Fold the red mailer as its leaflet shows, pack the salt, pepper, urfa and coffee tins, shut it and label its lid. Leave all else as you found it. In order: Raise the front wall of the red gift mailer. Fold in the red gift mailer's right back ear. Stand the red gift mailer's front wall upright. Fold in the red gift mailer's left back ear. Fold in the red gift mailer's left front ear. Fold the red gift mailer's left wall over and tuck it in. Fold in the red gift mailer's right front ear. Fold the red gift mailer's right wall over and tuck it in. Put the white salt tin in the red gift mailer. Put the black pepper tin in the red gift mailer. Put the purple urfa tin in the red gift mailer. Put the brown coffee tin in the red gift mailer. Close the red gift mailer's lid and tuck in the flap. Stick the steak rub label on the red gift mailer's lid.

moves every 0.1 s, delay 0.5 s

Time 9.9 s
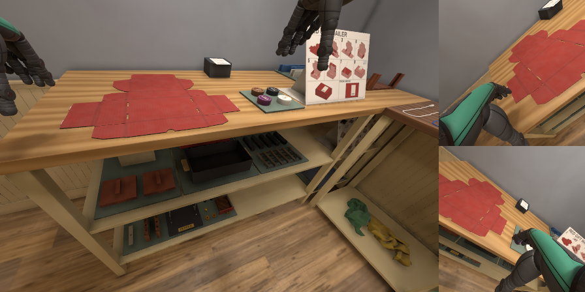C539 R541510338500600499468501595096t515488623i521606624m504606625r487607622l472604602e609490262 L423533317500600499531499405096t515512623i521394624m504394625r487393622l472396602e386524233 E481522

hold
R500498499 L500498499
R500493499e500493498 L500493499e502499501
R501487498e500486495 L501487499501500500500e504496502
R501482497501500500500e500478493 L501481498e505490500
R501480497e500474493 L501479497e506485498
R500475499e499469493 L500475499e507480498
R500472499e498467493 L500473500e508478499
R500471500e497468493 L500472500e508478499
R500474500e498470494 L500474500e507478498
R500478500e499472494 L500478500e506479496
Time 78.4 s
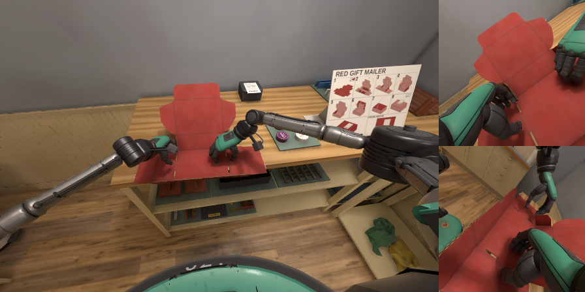C548 R506631349500600501401500488047t517517624i521578625m504579625r488583622l473585609e587559301 L456623347514598511499511401039t515480625i523426626m504427626r488426622l472424610e392573252 E491547

L504508512500494500500
L502507508500496500500i499499500
L501504505500498500500
L499502500500501500500
L493495487501508500500
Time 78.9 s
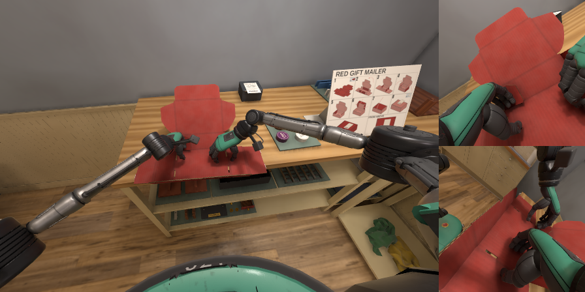C548 R506631349500600501401500488047t517517624i521578625m504580625r488583622l473585609e587559300 L463628357512599512516510402039t515480625i522426625m504427626r488426622l472424610e405580261 E491547

L486487474501514501500e464486478
L478484469500516501500e458479474
L473487473498514500500i500501500e461476475
L468490484498508499500
L466493495
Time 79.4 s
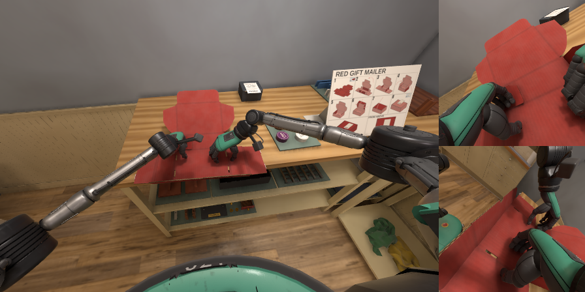C548 R506631349500600501401500488047t517517624i521578625m504580625r488583622l473585609e587559301 L464629358512598513519511402039t515480625i521426625m504427626r488426622l472424610e409582263 E491547

L466498503499501500500
L468503508
L479504508
hold
L500501502
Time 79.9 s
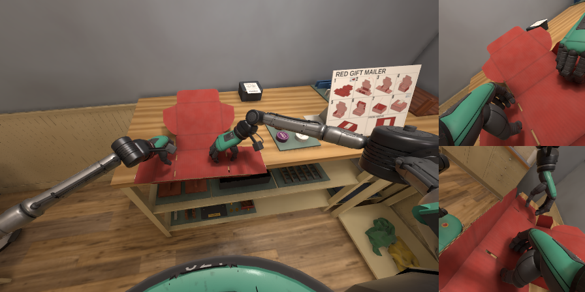C548 R506631349500600501401500488047t517517624i521578625m504579625r488583622l473585609e587559301 L451622346514598511499511401039t515480625i521426625m504427626r488426622l472424610e392573251 E491547

hold
hold
hold
L493498492507500502500t500505500i500495500m500495500r500495500l500495500
L487494482515499505500t500510500i500490500m500490500r500491500l501491500
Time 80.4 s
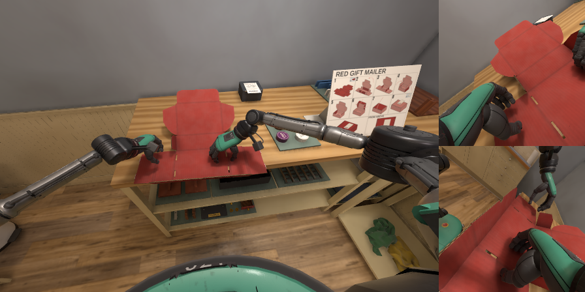C548 R506631349500600501401500488047t517517624i521578625m504580625r488583622l473585609e587559301 L441623347514598510499510401038t515480625i521426625m504427626r488426622l472424610e387568248 E491547

L484492476519499507500l501491500
L486491475519500506500
L489493470517500506500
L495496463514500505500
L505500461509500503500e491484471
L514504464
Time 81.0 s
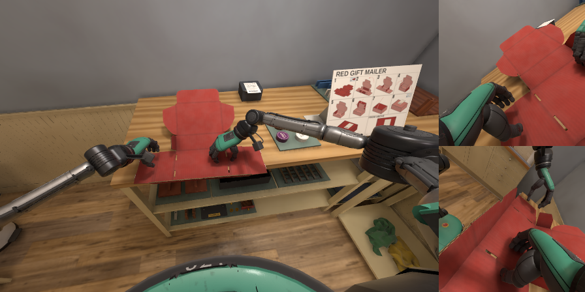C548 R506631349500600501401500488047t517517624i521578625m504579625r488583622l473585609e587559300 L437621343510597523499523403052t515487625i521419625m504420626r487419622l472417610e384567242 E491547

L523507480
L527509499
L518505517
L505500527
L501496533
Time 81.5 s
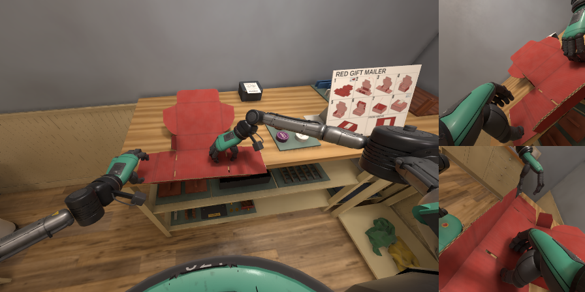C548 R506631349500600501401500488047t517517624i521578625m504580625r488583622l473585609e587559301 L435618326502589545496545411058t515490625i521417625m504417626r487417622l473414610e379561223 E491547

L506494535
L513495534t500498500
L519497530
L523498522
L526500515t501498500
